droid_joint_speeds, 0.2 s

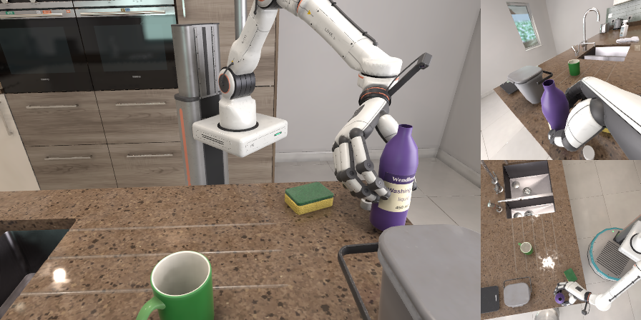R joints 9 28 96 -87 58 151, 748 -284 1014, 66 -27 -70, -38 -92 0, 54, tips 21 26 177, 30 99 178, 6 102 178, -18 95 173, -39 97 155. Torso joints 495. Camera 879 -822 1310, -63 64 -44, 72 69 -2

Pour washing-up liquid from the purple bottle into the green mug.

[0.00, -0.15, -0.09, 0.16, 0.10, -0.32, 0.71, 0.000, 0.000, 0.000, 0.000, 0.000, 0.000, 0.000, 0.000, 0.000, 0.000, -0.007, -0.005, 0.000, 0.000, 0.000, 0.000]
